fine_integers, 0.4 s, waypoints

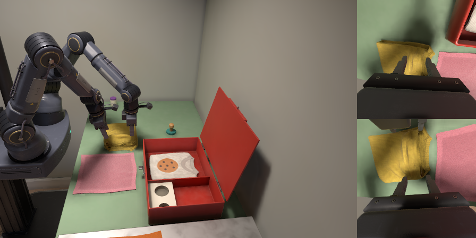R 365 -21 97, 21 18 -96, 3 -98 -18, 50. L 490 -5 96, 0 18 -98, 0 -98 -18, 50. Base. Camera 493 -1103 815, 18 84 -51, 98 -16 7
36505,-2092,9650,-29394,-207,-3198,4970,49019,-514,9632,-29619,-23,-49,5021,0,0,0

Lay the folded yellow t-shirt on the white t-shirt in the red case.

36489,-2127,9699,-29455,-179,-3121,4971,49043,-496,9726,-29684,-17,-2,5021,-15,-35,0
